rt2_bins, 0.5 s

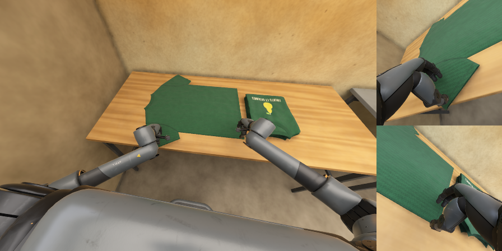R 573 -229 54, 0 1 -100, 100 0 0, 47, tips 17 15 123, 26 78 124, 6 79 124, -15 79 121. L 457 240 53, -1 1 -100, -97 -26 1, 48, tips 17 -15 123, 26 -78 124, 6 -79 124, -15 -79 121. Base. Head 9 54. Camera 122 12 681, 58 10 -81, 16 -99 0

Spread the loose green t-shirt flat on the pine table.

0 130 128 120 128 128 128 129 128 128 128 128 128 128 128 128 128 128 128 128 131 126 119 128 128 128 127 128 128 128 128 128 128 128 128 128 128 128 128 128 128 128 128 128
